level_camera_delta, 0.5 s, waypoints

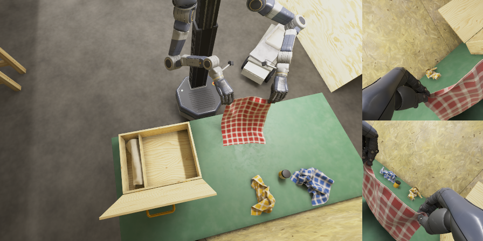R 268 976 528, 26 89 -38, 37 -46 -81, 0, tips 15 48 122, 21 56 125, 3 55 124, -12 47 120, -28 52 109. L 503 975 533, -13 89 -44, 10 45 89, 0, tips 14 -47 124, 22 -53 127, 4 -51 126, -12 -43 120, -28 -49 109. Base. Camera 2060, 0 92 39, 100 0 0

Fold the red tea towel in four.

R527441519508507502500t504526485i499482492m501492496r500501500 L526442480500500500500t506465482i496526488m501511494r500500500l500499500 B500500500
